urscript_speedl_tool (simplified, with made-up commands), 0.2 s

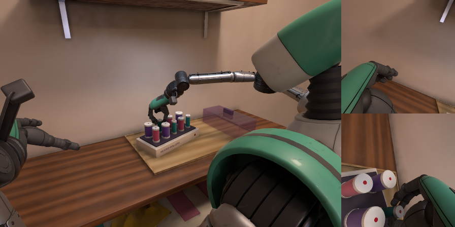R -51 339 810, 6 96 28, -98 1 19, 17, tips 15 30 124, 24 62 125, 6 62 125, -10 43 56, -22 42 51. L -254 192 383, 26 48 84, 88 24 -41, 96, tips 15 12 123, 21 -106 124, 4 -106 125, -13 -107 122, -28 -104 102. Base. Camera 452, 0 35 94, 100 1 0

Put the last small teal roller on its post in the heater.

right: speedl(in_tool([0.000, 0.000, 0.000, 0.00, 0.00, 0.00]), a=5)
right: rq_move(195)
right: set_thumb([0.000, -0.015, 0.000])
right: set_index([0.000, 0.014, 0.000])
right: set_middle([0.000, 0.017, 0.000])
right: set_ring([0.001, 0.001, 0.011])
right: set_little([-0.001, -0.002, 0.008])
left: speedl(in_tool([0.000, 0.000, 0.000, 0.00, 0.00, 0.00]), a=5)
left: rq_move(0)
left: set_thumb([0.000, 0.000, 0.000])
left: set_index([0.000, 0.000, 0.000])
left: set_middle([0.000, 0.000, 0.000])
left: set_ring([0.000, 0.000, 0.000])
left: set_little([0.000, 0.000, 0.000])
set_base([0.000, 0.000, 0.00])
